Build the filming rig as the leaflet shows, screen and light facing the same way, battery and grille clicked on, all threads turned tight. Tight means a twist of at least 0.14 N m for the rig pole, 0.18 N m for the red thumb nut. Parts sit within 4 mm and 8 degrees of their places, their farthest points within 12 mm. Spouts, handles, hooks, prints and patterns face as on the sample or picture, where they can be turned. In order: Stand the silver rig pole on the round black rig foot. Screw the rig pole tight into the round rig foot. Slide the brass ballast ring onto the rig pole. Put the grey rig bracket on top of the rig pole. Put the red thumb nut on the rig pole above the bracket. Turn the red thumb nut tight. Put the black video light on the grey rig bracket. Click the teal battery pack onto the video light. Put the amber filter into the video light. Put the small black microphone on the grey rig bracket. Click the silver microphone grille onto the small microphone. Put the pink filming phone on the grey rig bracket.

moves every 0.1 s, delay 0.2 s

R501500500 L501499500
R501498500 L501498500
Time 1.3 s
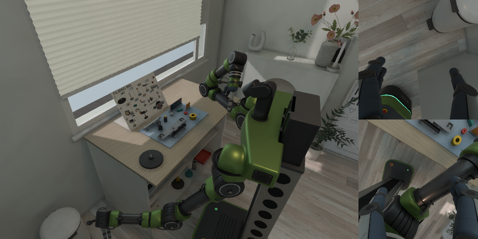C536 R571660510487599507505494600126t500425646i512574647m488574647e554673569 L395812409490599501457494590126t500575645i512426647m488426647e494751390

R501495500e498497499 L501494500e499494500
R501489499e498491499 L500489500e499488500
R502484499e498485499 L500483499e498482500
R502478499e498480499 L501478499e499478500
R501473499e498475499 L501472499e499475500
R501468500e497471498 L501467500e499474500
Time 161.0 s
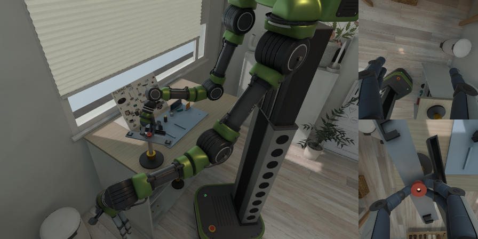C536 R460694479501600501568498574024t500479644i512519645m488520646e553648521 L439693354491600496416494555126t500575645i512426647m488426647e534632390

R502500501500471500500t500497500i500504500
R502499501500448500500m500503500
R501499500499437500500t500497500i500503500m500503500
R501498500498434500500t500497501i500503501
R501499500498433500500m500502500
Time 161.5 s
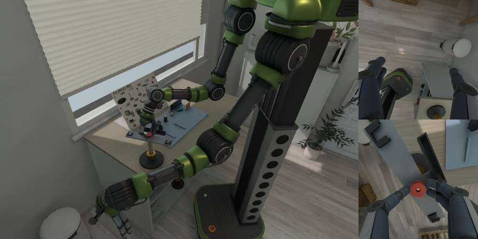C536 R460694479500600502550498586033t500475644i512524646m488525646e550647521 L439693354491599496416494555126t500575645i512426647m488426647e534632391

R501499501499433500500t500503501i500497501m500496501
R501499501499433500500
R501498501499458499500t500505500i500495500
R501498500499501499500t500504499i500497499m500497499
R501499501500540500500t500514496i500489497m500489497
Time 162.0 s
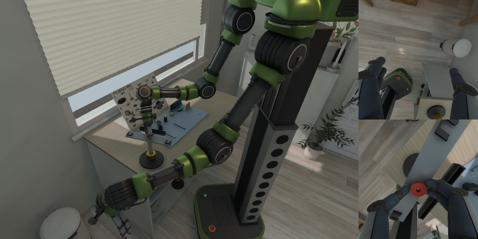C536 R460695479499600501462498592032t500475645i512524647m488524647e538643519 L439693354491599496416494555126t500575645i512426647m488426647e534632391

R501500502501560500500t500522491i500483494m500482494
R501499502500566500500t500520492i500486495m500484494
R501499502500567500500t500513495i500492497m500490496
R501499502500567501500t500506498i500496499m500495499
R501499502501566501500t500500501i500500501m500500501
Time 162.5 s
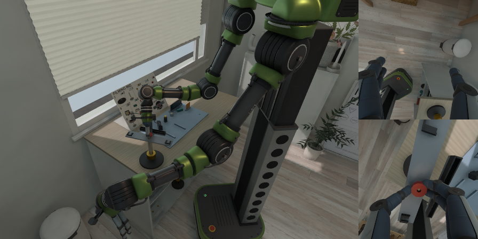C536 R460694479500600501515499599022t500480644i512518645m488519646e547646521 L439693354491600496416494555126t500575645i512426647m488426647e534632391

R501499501500554502500t500499500i500502500m500502500
R501499501500533502500t500498500i500503500m500503500
R501500500500502501500t500497499i500504499m500504499
R501500501500470500500t500495500i500506500m500505500
R501500501500448500500i500506500
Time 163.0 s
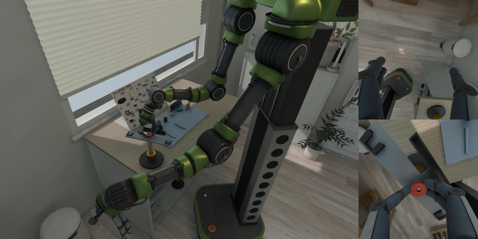C536 R460694479500600501580499560027t500477645i512520646m488522646e554648521 L439693354491599496416494555126t500575645i512426647m488426647e534632391

R500499501499437500500i500505501m500503500
R501498500498434500500t500498501m500502500
R501498500498433500500
R501499501498434500500t500504500i500496500m500496500
R501499501499434500500t500505500
